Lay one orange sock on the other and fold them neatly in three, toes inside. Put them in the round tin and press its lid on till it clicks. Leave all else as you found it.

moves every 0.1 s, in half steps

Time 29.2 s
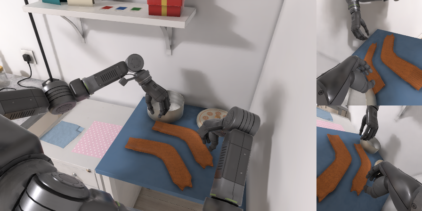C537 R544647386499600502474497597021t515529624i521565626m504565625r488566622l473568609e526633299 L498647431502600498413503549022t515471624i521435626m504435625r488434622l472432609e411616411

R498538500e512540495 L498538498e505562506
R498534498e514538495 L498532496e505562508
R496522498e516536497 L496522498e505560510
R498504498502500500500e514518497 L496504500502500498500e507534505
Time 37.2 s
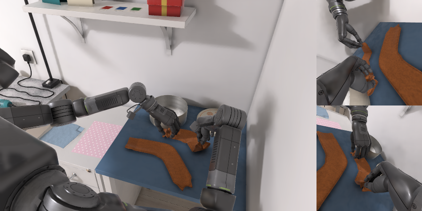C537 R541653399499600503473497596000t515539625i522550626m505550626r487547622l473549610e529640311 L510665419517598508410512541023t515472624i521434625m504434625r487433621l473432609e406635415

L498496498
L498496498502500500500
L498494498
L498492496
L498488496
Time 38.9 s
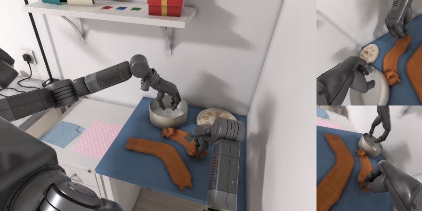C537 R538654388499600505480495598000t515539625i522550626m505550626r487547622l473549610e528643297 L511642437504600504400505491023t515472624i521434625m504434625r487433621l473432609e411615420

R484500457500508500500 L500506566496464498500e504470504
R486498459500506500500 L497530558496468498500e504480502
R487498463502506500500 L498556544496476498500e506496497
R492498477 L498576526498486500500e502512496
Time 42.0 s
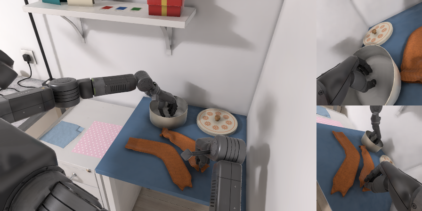C537 R537656374499600506486494599000t515539625i522550626m505550626r487547622l473549610e526643281 L511666454501600500406501467023t518472624i521434625m504434625r487433621l473431609e415612417

R503502490 L491510515t493501500
R503502490 L491510515t493502500
R503502490 L493510513500500502500t493502500
R501500492 L493510513
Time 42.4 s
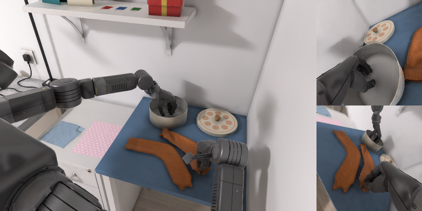C537 R538656372499600506486494599000t515539625i522550626m505550626r487547622l473549610e526643279 L510667457501600500406501467022t516471624i521434625m504434625r487433621l473431609e417612416

Lt494503500
hold
R498498500
Lt498503500i500498500
R500498498 Lt502497500i500501500m500501500
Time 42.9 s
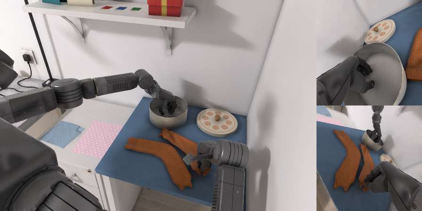C537 R538657371499600506486494599000t515539625i522550626m505550626r487547622l473549610e526643278 L510667458500600500406500467023t512472624i521434625m504434625r487433621l473431609e418612415

R499498494500502500500 Lt503492499i500503500m500502500
R501496490500504500500 Lt504487497i500506499m500503499
R501494488500506500500
R503494488 Lt501496499i500503500m500501500
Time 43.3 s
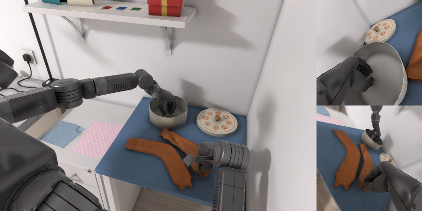C537 R538656370499600506488494599000t515539625i522550626m505550626r487547622l473549610e526643276 L510667458501600500406501467010t516462622i521437624m504437624r487433621l473431609e418612415

R501496488500504500500 Lt499510503i500497501m500497501
R501494488500504500500
R501496488500504500500 Li500495501
R501496490500504500500 Lt500508502
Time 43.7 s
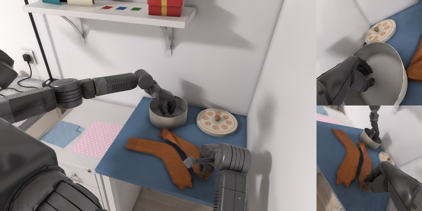C537 R539656367499600506491494599000t515539625i522550626m505550626r487547622l473549610e525642274 L510667458501600500406501467015t515466623i521436625m504435625r487433621l473432609e417612416

R501496490500504500500 Lt500509502i500496502m500498501
R501496490500504500500 Lt500509502i500496502
R501496492 Lt500509501
Lt500508501
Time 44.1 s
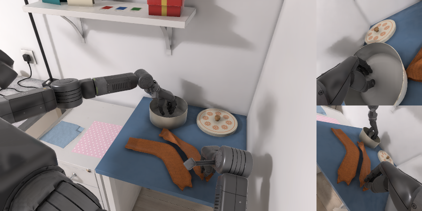C537 R540655365499600506493494600000t515539625i522551626m505550626r487547622l473549610e524642272 L510666458501600500406501467021t515471624i521435626m504434626r487433621l473431609e417612415

Lt500507501m501500500
Li500495501
Lm500501500
hold
R500498496500502498500 Li500495500
R501498490500504498500 Lt500503501
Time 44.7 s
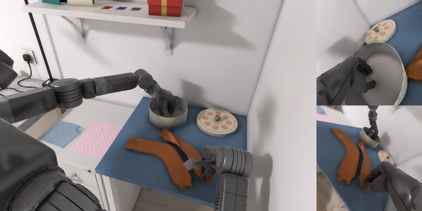C537 R540655365499600506494494600000t515539625i522551626m505550626r487547622l473549610e524642272 L510666458501600500406501467025t515474625i521434626m504434626r487433621l473431609e417612415

R501500488500504500500
R501500488500504500500
R501500490500504500500 Li501499500
R503500490500504500500 Lt499502500i501500500
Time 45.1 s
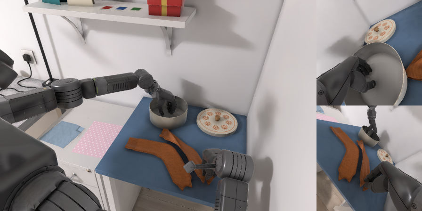C537 R540656362500600506497494600000t515539625i522551626m505550626r487547622l473549610e523642269 L510666458500600500406500467026t515474625i521431626m504435626r487433621l473431609e418611415

R503500488500504500500 Li501501500
R503500488500504500500 Li500502500
R501500488500504500500m500494497 Li500502500
R501500488500504500500 Lt499501501i500503500m500499500
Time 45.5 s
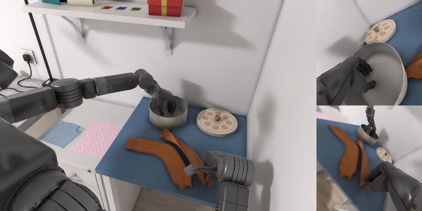C537 R541656360500600507500493600000t515539625i522551626m505550626r487547622l473549610e522643267 L510666458500600500406500467026t515474624i522431626m504435626r487433621l473431609e418612415

R501500488498504498500
R503500488498504498500 Lt499500501i499503500
R503500488500504500500 Lt499500500
R501500490500504500500
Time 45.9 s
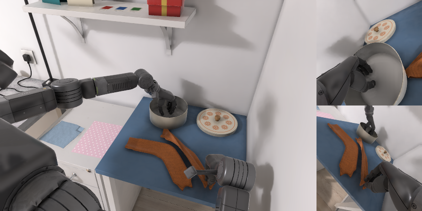C537 R542657358500600506503494600000t515540625i522551626m504550626r487547622l473549610e520643265 L510666458500600500406500467024t515473625i521434626m504434626r487433621l473431609e418611415

R501498494
Lt499500500
Li501499500
hold
Lt499499500
R493486507504500500500
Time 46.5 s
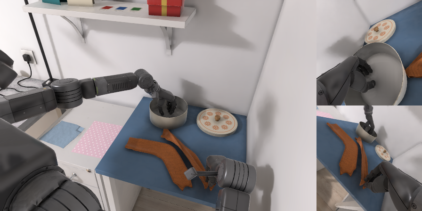C537 R542657357500600506504494600000t515540625i522551626m504550626r487547622l473549610e520644265 L510666458500600500406500467024t515473625i521434626m504434626r487433621l473431609e418612415

R484464522514498501500
R475442536522494500500 Lt499499499i500500499
R468428547528492499500 L496512498
R465420552532492501500
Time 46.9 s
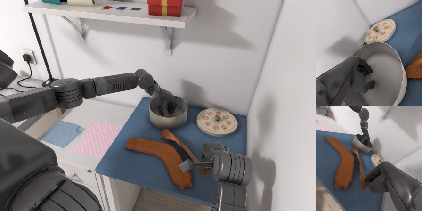C537 R537645365500597522500478597000t515540625i522551626m504550626r487547622l473549610e521645268 L510667458500600500406500467024t515473624i521434625m504434625r487433621l473431609e418612415

R465420552532492501500 L496512500t500498500
R467418551532492501500 Li500500501
R469418551530492501500e508510547 L496514498
R469418551530492503500e511508551
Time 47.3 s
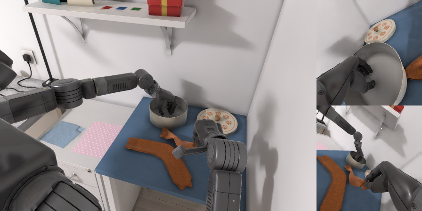C537 R531628376497590543495457590000t515540625i522551626m504550626r487547622l473549610e523646276 L510667458500600500406500467024t515473624i521434625m504434625r487433621l473431609e418612415

R469420553530492503500e511504553 Lt500497500
R469424555528492503500e511502555 Li499500500
R469426559528494501500e510502563
R468432565526496502500e507504570 Lt500497500
